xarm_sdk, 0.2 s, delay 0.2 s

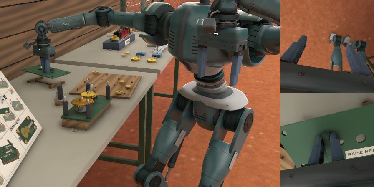R 315 -707 80, -1 0 -100, 18 -98 -1, 14. L 417 322 317, 0 0 -100, 0 -100 0, 80. Base. Camera 1093 736 559, -66 -66 -35, -71 70 2
right.set_servo_cartesian([314.9, -706.6, 80.1, -179.6, 0.5, 10.5])
right.set_gripper_position(105)
left.set_servo_cartesian([416.6, 321.6, 317.1, 180.0, 0.2, 0.1])
left.set_gripper_position(618)
base.move(0.0, 0.0, 0.0)

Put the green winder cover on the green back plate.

right.set_servo_cartesian([325.4, -652.6, 156.7, -180.1, 0.4, -4.0])
right.set_gripper_position(0)
left.set_servo_cartesian([416.5, 322.0, 316.9, 179.9, 0.2, 0.1])
base.move(0.0, -0.1, 0.0)
